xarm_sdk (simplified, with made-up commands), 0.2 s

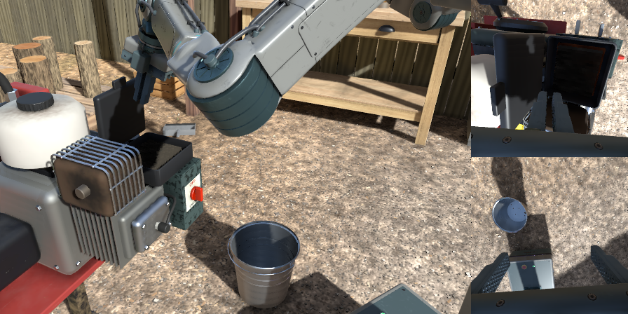R 724 -239 1085, 0 0 -100, 0 -100 0, 110. L 506 568 1042, 25 23 -94, -79 -51 -33, 7. Camera -335 834 1381, 74 -45 -50, -52 -85 0
right.set_servo_cartesian([724.1, -239.1, 1084.8, 179.9, 0.1, 0.0])
right.set_gripper_position(850)
left.set_servo_cartesian([506.0, 568.4, 1042.2, -160.5, 3.3, -56.2])
left.set_gripper_position(57)

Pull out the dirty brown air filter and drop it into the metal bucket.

right.set_servo_cartesian([724.3, -239.0, 1084.6, 179.9, 0.1, 0.0])
left.set_servo_cartesian([491.5, 559.5, 992.0, -170.9, 1.4, -57.2])
left.set_gripper_position(296)
